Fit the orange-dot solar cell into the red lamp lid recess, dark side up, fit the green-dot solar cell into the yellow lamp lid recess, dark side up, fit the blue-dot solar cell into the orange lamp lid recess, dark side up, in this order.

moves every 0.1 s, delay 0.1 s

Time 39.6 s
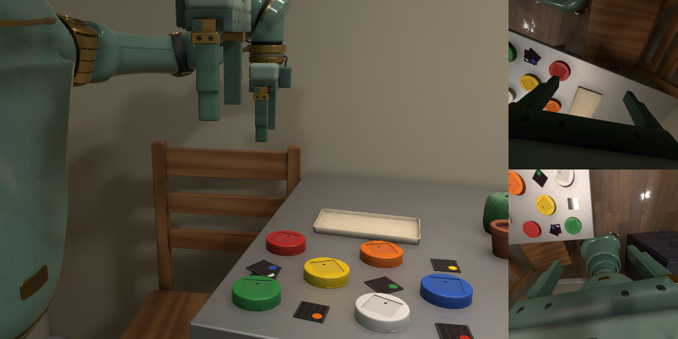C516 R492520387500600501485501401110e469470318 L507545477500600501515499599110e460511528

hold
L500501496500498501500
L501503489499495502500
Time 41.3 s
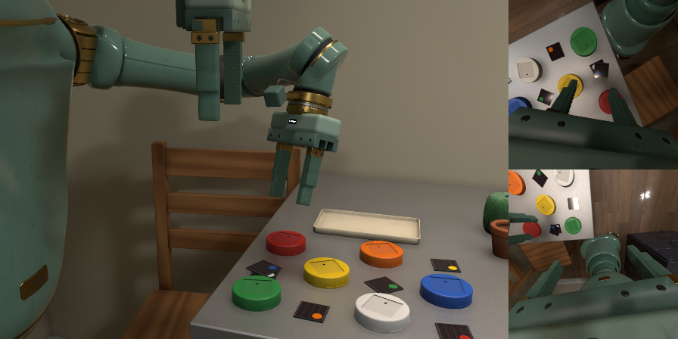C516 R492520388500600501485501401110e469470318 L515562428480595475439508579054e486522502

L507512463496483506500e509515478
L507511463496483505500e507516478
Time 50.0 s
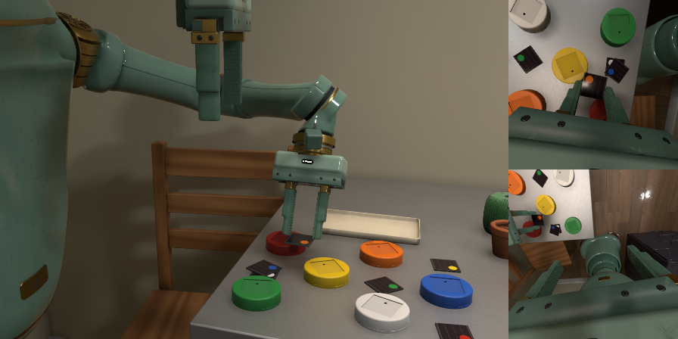C516 R492520388500600501485501401110e469470318 L520578437486592464407501538039e480530507

L497506546500505500500
L497507533500504500500
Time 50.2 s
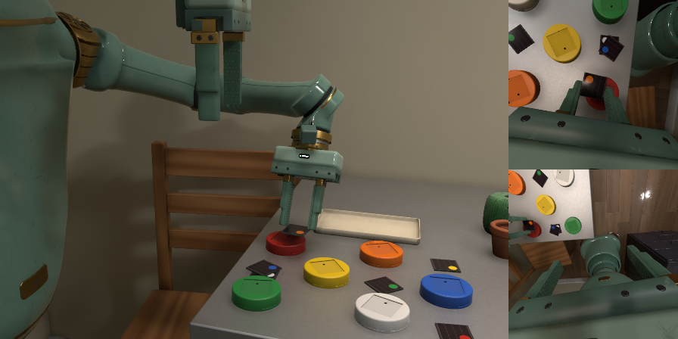C516 R492520388500600501485501401110e469470318 L520578448484592464409500541039e475528513

L498506520
L499504509501501500500
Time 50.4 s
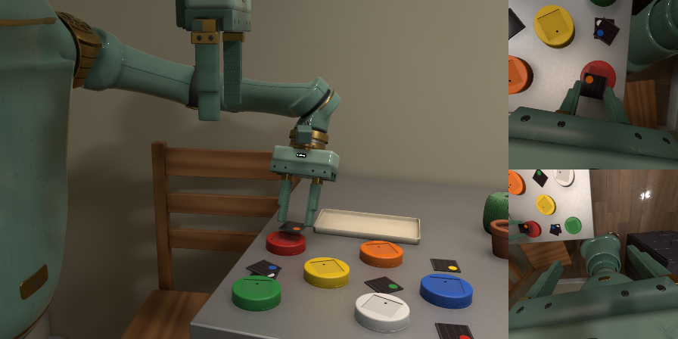C516 R492520388500600501485501401110e469470318 L519579453483592464410501543039e472527516

hold
hold
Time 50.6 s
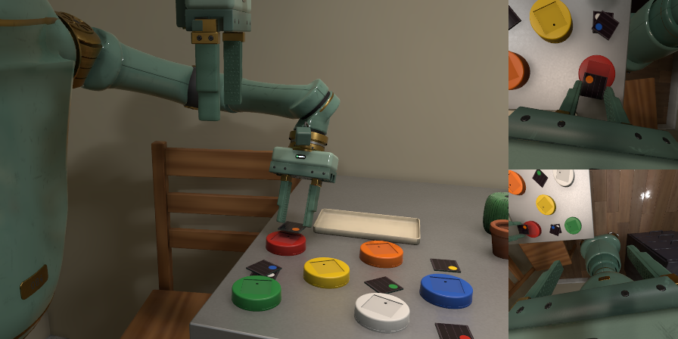C516 R492520388500600501485501401110e469470318 L519581456483592465410500544039e471527517

hold
L495501493
L491504487
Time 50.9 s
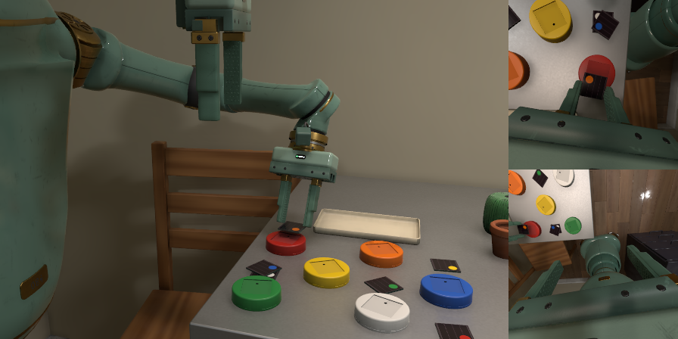C516 R492520388500600501485501401110e469470318 L519581456483592465410500544039e471527517

L491505488
L494505492
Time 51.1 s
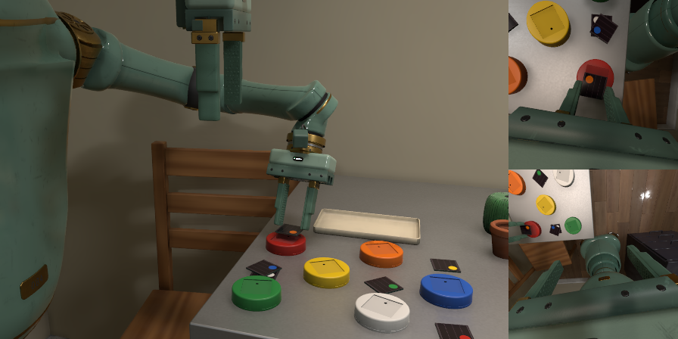C516 R492520388500600501485501401110e469470318 L517582453483592465410500544039e471528517

L497505496
L499504498
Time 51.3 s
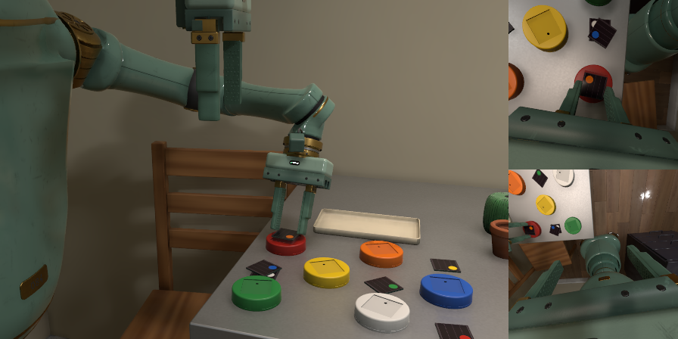C516 R492520388500600501485501401110e469470318 L516583451483592465410500544039e471529516

hold
hold
